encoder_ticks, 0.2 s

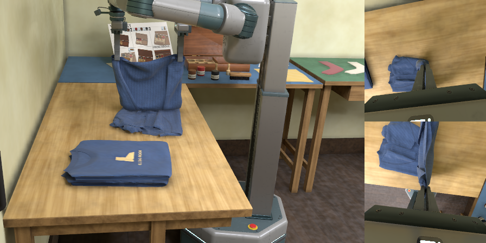R joints 95 3 -84 129 97 -92 115, 330 59 251, 0 0 -100, 20 -98 0, 7. L joints 102 29 -99 99 100 -85 -100, 611 116 253, 0 0 -100, 20 -98 0, 4. Torso joints 743. Base. Camera 222 1993 710, 4 -93 -37, -100 -6 5
3127,2087,1088,3519,3157,1006,3351,7,3209,2375,923,3172,3181,1077,912,4,743,0,0,2048

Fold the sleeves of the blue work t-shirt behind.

3129,2051,1087,3486,3151,1005,3315,7,3214,2430,918,3199,3180,1069,923,6,743,-2,-3,2024
